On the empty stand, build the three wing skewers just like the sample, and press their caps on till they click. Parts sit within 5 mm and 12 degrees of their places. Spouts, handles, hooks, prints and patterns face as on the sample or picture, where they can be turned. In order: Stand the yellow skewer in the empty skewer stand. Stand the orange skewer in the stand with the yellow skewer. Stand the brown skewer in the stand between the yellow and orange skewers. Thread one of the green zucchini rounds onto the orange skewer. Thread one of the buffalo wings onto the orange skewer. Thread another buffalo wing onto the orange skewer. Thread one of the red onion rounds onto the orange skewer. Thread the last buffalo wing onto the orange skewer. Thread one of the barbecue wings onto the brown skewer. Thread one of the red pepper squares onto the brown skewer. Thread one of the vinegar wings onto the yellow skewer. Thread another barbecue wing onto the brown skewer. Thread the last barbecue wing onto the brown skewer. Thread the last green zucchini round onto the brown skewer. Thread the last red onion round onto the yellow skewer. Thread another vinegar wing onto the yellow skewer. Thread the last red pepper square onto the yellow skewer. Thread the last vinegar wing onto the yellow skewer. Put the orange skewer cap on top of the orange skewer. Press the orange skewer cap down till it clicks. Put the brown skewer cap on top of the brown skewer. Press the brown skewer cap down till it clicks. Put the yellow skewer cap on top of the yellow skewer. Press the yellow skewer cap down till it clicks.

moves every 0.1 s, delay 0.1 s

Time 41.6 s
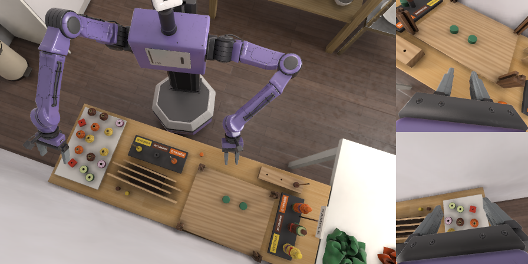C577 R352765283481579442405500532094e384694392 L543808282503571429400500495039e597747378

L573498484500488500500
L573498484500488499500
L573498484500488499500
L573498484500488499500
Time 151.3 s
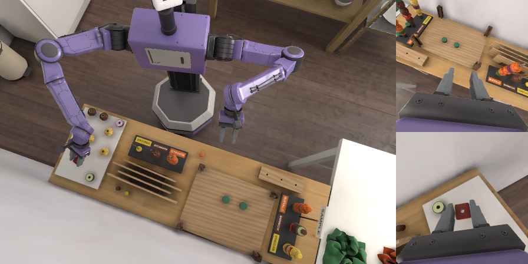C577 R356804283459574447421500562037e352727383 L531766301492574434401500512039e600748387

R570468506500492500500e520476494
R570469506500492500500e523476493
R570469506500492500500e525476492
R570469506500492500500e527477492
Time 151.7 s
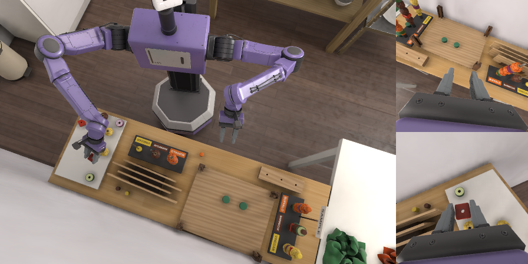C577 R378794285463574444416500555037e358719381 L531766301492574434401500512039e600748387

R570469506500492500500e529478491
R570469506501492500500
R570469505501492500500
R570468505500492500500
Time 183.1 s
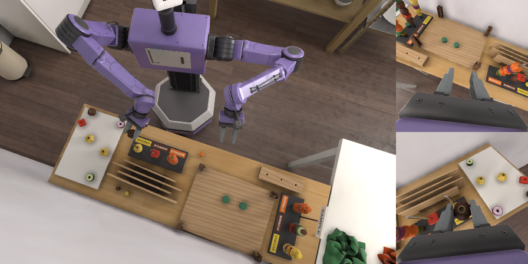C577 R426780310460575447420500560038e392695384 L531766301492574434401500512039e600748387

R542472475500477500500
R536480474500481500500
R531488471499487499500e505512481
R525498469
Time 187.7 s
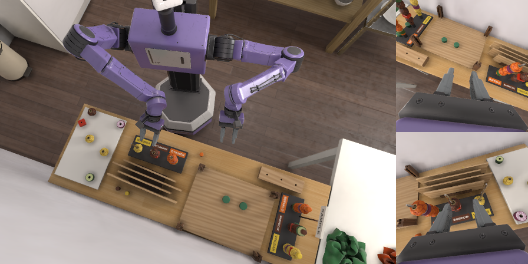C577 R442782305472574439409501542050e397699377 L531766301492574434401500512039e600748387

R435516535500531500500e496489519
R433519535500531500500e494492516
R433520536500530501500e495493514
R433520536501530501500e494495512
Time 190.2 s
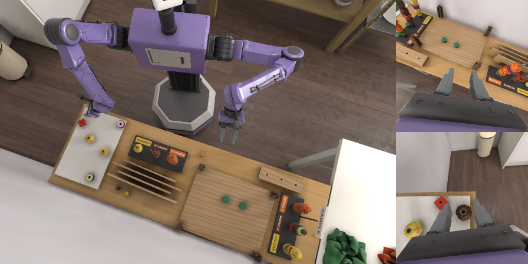C577 R359812351434575510516500599050e381699385 L531766301492574434401500512039e600748387

R500518500e500511484
R500510500e500507491
Re500503497
R500501501500500500497
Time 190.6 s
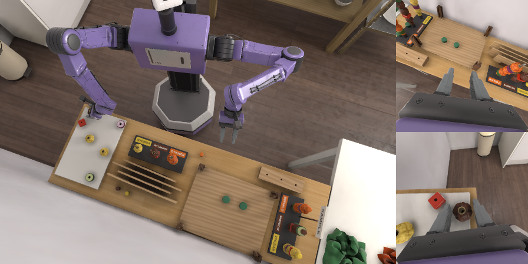C577 R358819351434574511516500599050e381702379 L531766301492574434401500512039e600748387

R500500500
R500500500500500500497
hold
R500500500500500500497
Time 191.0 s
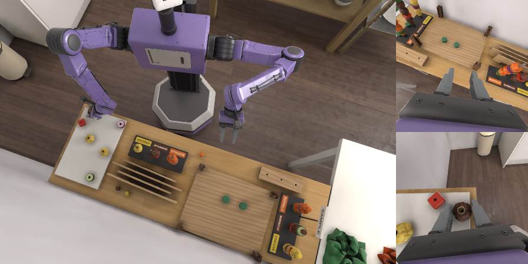C577 R358819351434574511516500599045e381702379 L531766301492574434401500512039e600748387

hold
R500500500500500500497
hold
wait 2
R502486499500500500496
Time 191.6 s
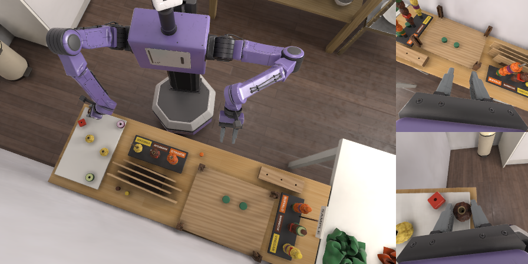C577 R358819351434574510516500599041e381702379 L531766301492574434401500512039e600748387

R504473498
R510464494500496500500e504481527
R518464489500491500500e505483526
R529465481500485501506e508485523
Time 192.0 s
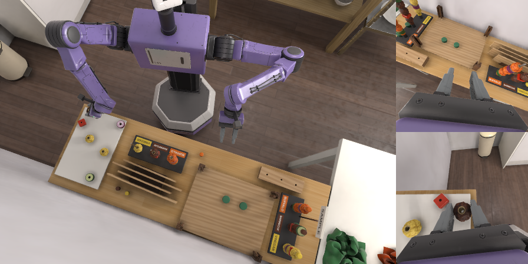C577 R360811350434575509514500599040e382699384 L531766301492574434401500512039e600748387

R539464475500481500500e512486521
R546462470500477500500e513486520
R550460468500476500500e511488519
R552460467500475500500e509490516
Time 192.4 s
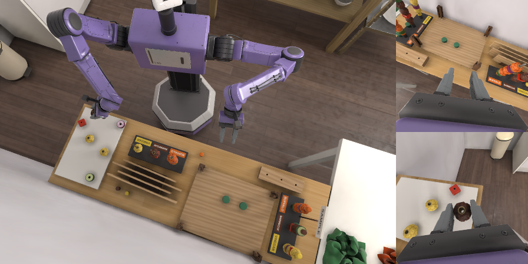C577 R372800342433574495493500600039e385694391 L531766301492574434401500512039e600748387

R553460467500475500500e507493513
R553463466500474500500e498498507
R554466466500474500500e484507498
R554470467500475500500e479512489
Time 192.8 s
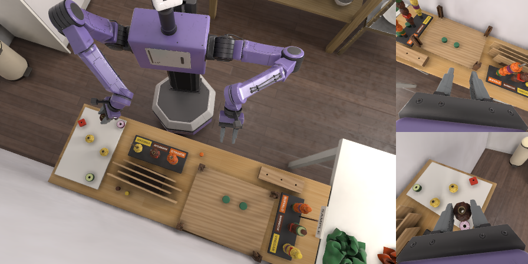C577 R389787332437574477466500594039e388691396 L531766301492574434401500512039e600748387

R553473467500475500500e485511486
R553476467499475500500e496508485
R554480467499475499500
R555483467499474499500
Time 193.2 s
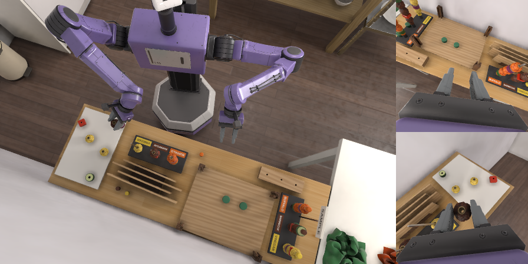C577 R406779321445574461441499581039e383694392 L531766301492574434401500512039e600748387

R556486467500474499500
R555489467500474500500
R555490468500474500500e507510476
R554491469500474500500e505513475
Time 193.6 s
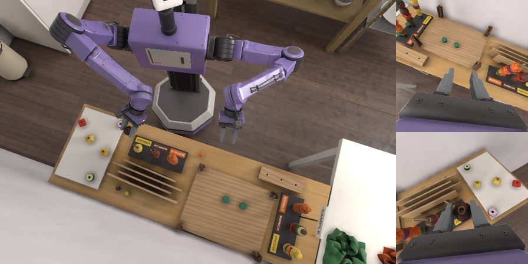C577 R424774311458574448421499562039e386696386 L531766301492574434401500512039e600748387

R552492470500475499500
R546494469500479499500
R539496468499483499500e513510480
R531499466499489499500
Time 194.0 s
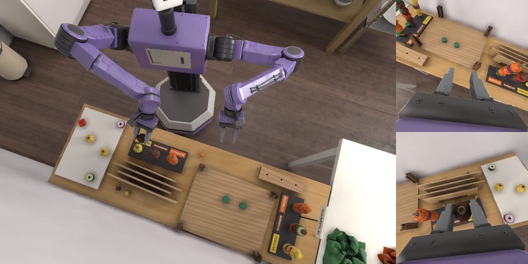C577 R440771302473575439408499540039e388700379 L531766301492574434401500512039e600748387

R523502466
R514502474
R507502485
hold
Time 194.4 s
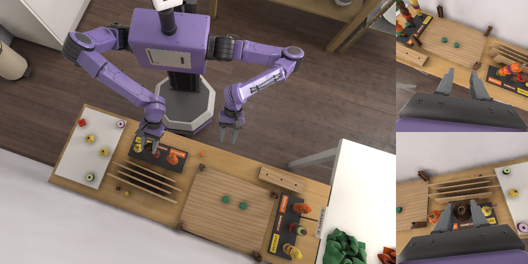C577 R448771292478574437406500533039e394703373 L531766301492574434401500512039e600748387

hold
hold
hold
hold
R500505499
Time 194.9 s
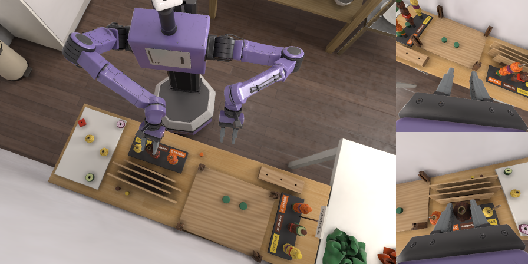C577 R448772291478574437406500533039e395703372 L531766301492574434401500512039e600748387

R499509499
R499514499
R500518499
R500526500
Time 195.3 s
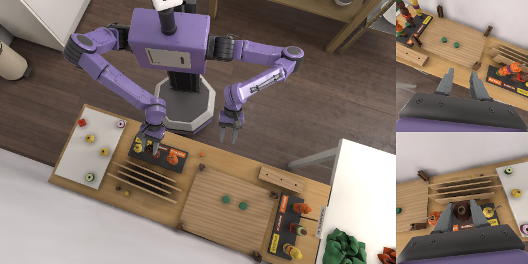C577 R448774291478574437406500533039e395704371 L531766301492574434401500512039e600748387

R500534500e505510489
R500539501e505512487
R500540500e506513486
R500534500e505511488
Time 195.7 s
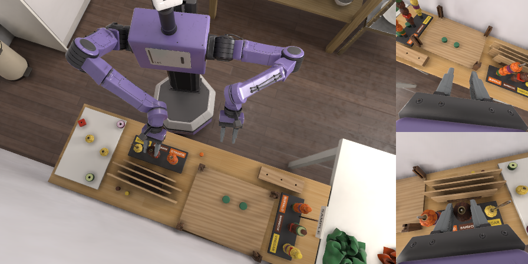C577 R448784291478574436406500533039e397706368 L531766301492574434401500512039e600748387

R500526500
R500516501
hold
hold
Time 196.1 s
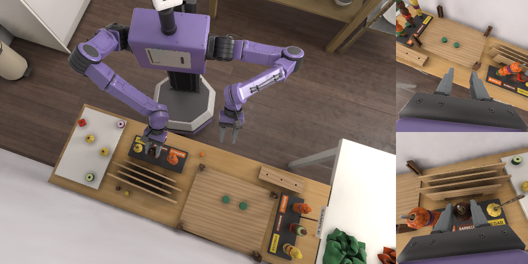C577 R448791291478574436406500533040e398709365 L531766301492574434401500512039e600748387

hold
hold
R500500499500500500500
hold
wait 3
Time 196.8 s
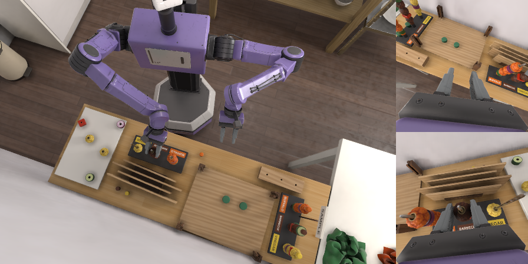C577 R448791291478574436406500533039e399709365 L531766301492574434401500512039e600748387

R500500500500500500510
hold
hold
hold
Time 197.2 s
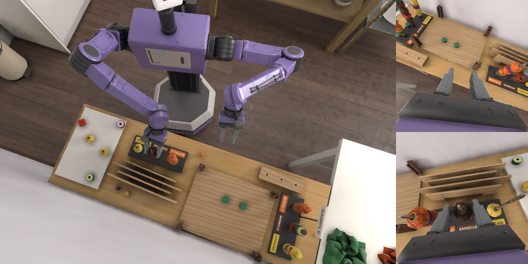C577 R448791291478574436406500533049e399709365 L531766301492574434401500512039e600748387

hold
R500494503501500500500
R501483506
R500466508
R497451509e486483520
R485453500
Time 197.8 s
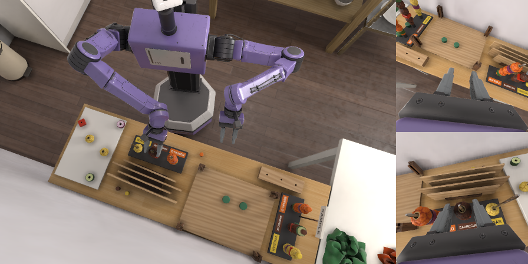C577 R448787292478574437406500533049e398707367 L531766301492574434401500512039e600748387

R469468486
R454492472
R447510463
R444522461e469524490
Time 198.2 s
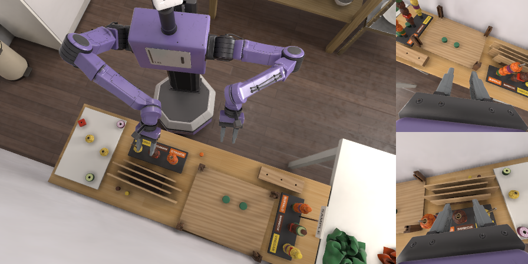C577 R441775290478574437406500533049e390705372 L531766302492574434401500512039e600748387

R444525462500501500500e470526490
R443527466e470527491
R441527469e471526494
R439527473e470525498
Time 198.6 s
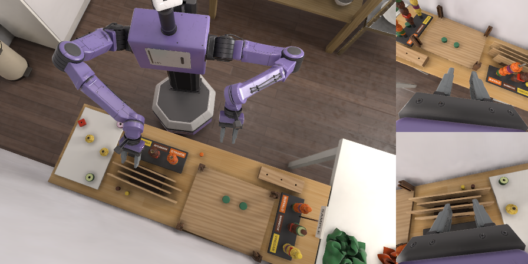C577 R423783277478575437406500533049e381712368 L531766301492574434401500512039e600748387

R437528477e470524501
R436527481e470524504
R435528486e470523506
R434527490e470523509
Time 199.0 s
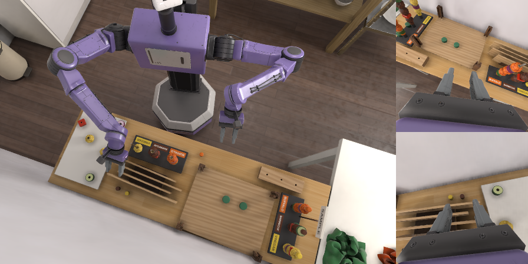C577 R404791269478575437406500534049e371720368 L531766301492574434401500512039e600748387

R433527492499501500500e472522510
R433528494e474523510
R434528494e477523509
R443529494e482522506
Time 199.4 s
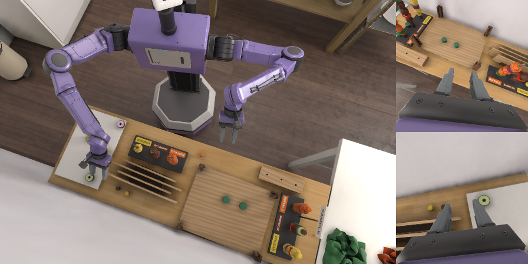C577 R383800266477574437406500534049e362728371 L531766301492574434401500512039e600748387

R455529494
R472523496
R485514498
R495506499
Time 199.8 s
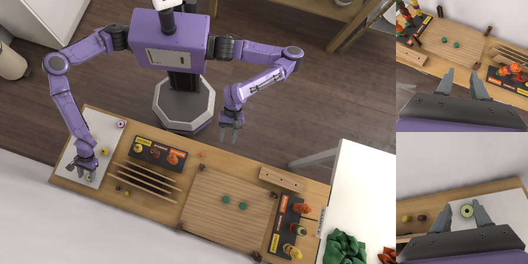C577 R367809264477574437406500534049e357734372 L531766301492574434401500512039e600748387

hold
R500500500
hold
hold
R500509500
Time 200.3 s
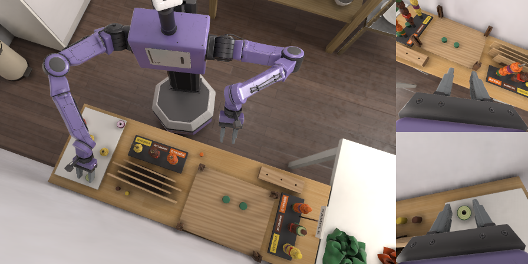C577 R365811264477574437406500534049e357735372 L531766301492574434401500512039e600748387

R500518500500500500497
R500526500
R500526500500500500497
R500518500
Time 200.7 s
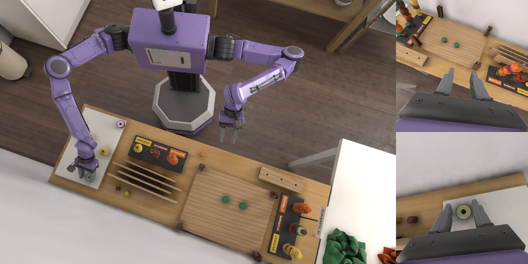C577 R365816264477574437406500534043e358736370 L531766301492574434401500512039e600748387

R500510501500500500497
hold
R500501500500500500497
hold
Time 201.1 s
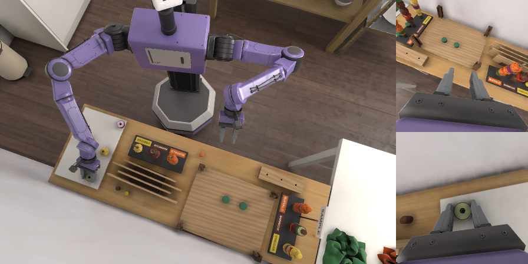C577 R365820264477574437406500534038e358738369 L531766301492574434401500512039e600748387

R500500500500500500497
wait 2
R502487501e497497504
R506473502
R519460506
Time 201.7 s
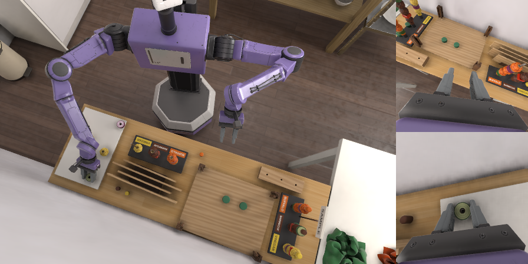C577 R365819264477574437406500534037e358738369 L531766301492574434401500512039e600748387

R534455511
R548456516e506473508
R555457518e510473505
R558460519e513473504
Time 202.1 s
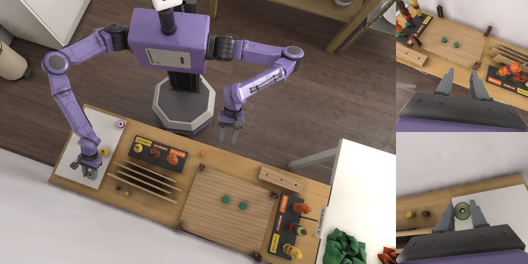C577 R374806266477574437406500534037e358731372 L531766301492574434401500512039e600748387

R559460519e517472502
R559461519501499500500
R559461520
R560461520
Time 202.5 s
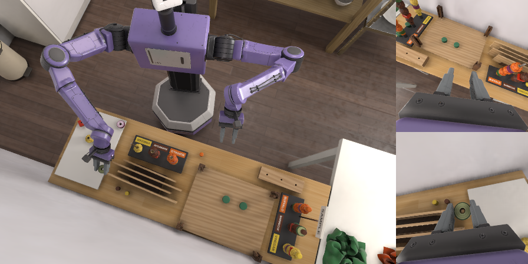C577 R392794272477574437406500534037e363722373 L531766301492574434401500512039e600748387

R559461520e527473500
R559461519e528474500
R559462519500499500500e530476500
R561466520e534476500
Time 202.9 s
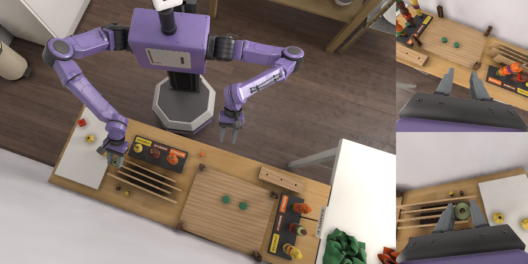C577 R411781279477574437406500534037e371713374 L531766301492574434401500512039e600748387

R563472521e538478499
R566482522e542481497
R565492522e544485494
R557501519
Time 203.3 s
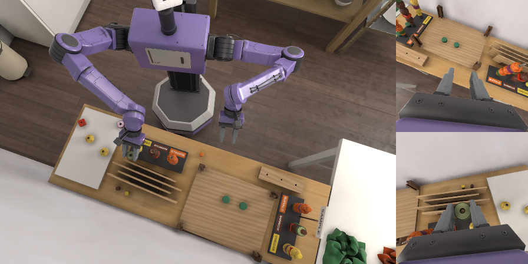C577 R430771285478574437406500533037e383706374 L531766301492574434401500512039e600748387

R546506515
R528506509
R514504505
hold
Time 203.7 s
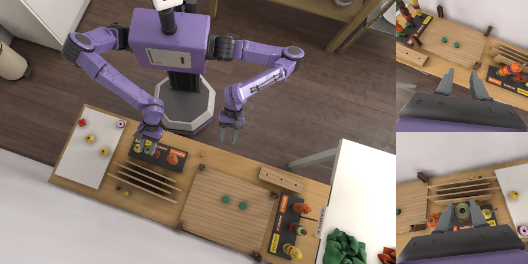C577 R447772291478574437406500533037e395703372 L531766301492574434401500512039e600748387

hold
R500500500
hold
hold
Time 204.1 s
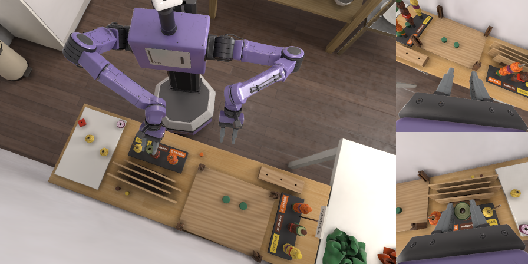C577 R448773291478574437406500533037e396703372 L531766301492574434401500512039e600748387

R500505500
R500510500
R499515501
R500516501
R500512501
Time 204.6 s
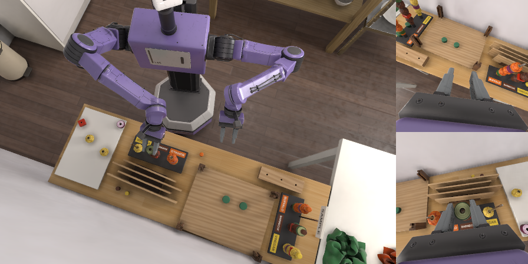C577 R448775291478574437406500533037e396703371 L531766301492574434401500512039e600748387

hold
hold
hold
hold
